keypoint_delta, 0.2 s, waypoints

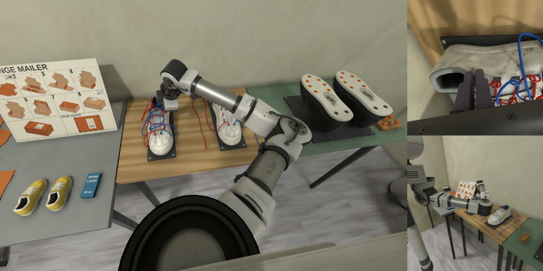R -154 501 513, -30 90 30, 21 37 -90, 4. Base. Head -9 54. Camera 618, 0 80 59, 100 0 0

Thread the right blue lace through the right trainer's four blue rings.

R499491498529507502527503509 B500500500
